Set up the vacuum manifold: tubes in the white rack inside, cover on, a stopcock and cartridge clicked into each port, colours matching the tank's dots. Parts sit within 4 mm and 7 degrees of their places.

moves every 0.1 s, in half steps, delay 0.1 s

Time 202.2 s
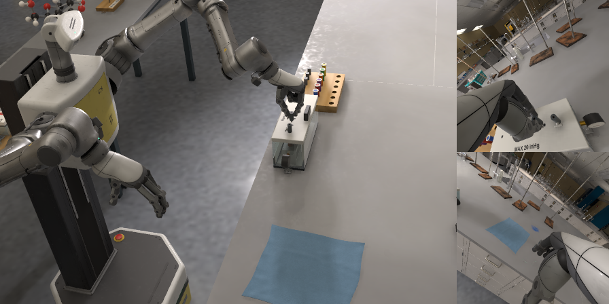C538 R428724495500600500596500472104t509490633i525612635m507613635r489613631e326710501 L526759624500600500400500501001t516462634i518440635m507451568r489453560e458690703

L500512504t504463482
L498510504t504463482
L498510502t504463482
L496510502t504463482e501502490
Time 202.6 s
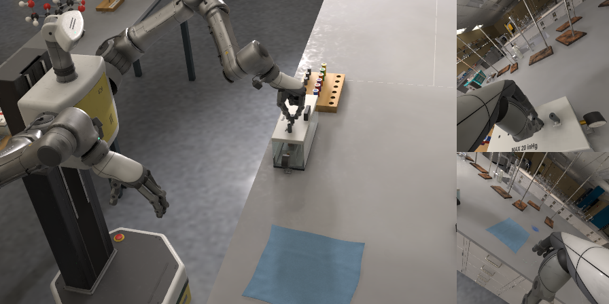C538 R428724495500600500596500472104t509490633i525612635m507613635r489613631e326710501 L526762624500600500400500501001t516462634i518440635m507451568r489453560e459691703

L496510502t504463482
Lt504463482
Lt504463482
Lt504463482
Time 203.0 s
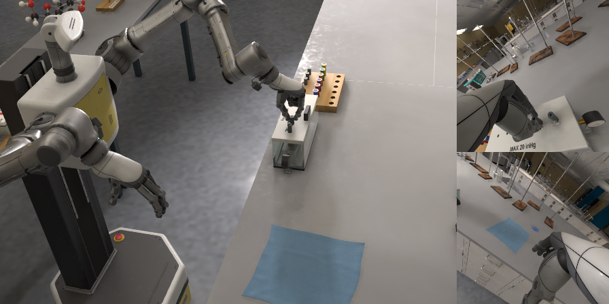C538 R428725495500600500596500472104t509490633i525612635m507613635r489613631e326710501 L526763624500600500400500500001t516462634i518440635m507451568r489453560e458690703

L498506504t504463482
Lt504463482
Lt504463482
L498510504t504463482
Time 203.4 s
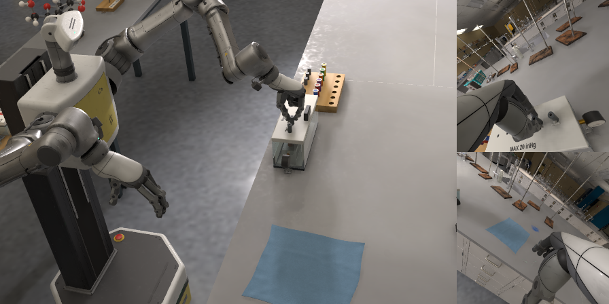C538 R428724495500600500596500472104t509490633i525612635m507613635r489613631e326710501 L526763624500600500400500500001t516462634i518440635m507451568r489453560e458690703

L498516504t504463482
L498520504t504463482
L500522504t504463482
L500520502t504464482
